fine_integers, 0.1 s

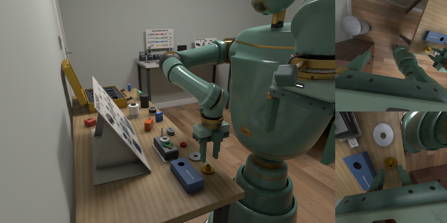R 363 68 60, 0 0 -100, -100 -1 0, 38. L 370 347 275, 0 0 -100, 0 -100 0, 110. Base. Camera 716 576 476, -34 -86 -38, -93 38 -1
36302,6845,5981,-22324,22081,67,3836,36959,34693,27468,-31409,-22,4,11000,0,0,0

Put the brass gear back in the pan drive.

36311,6765,5337,-22338,22011,77,3836,36939,34718,27466,-31414,-22,-7,11000,-5,22,3
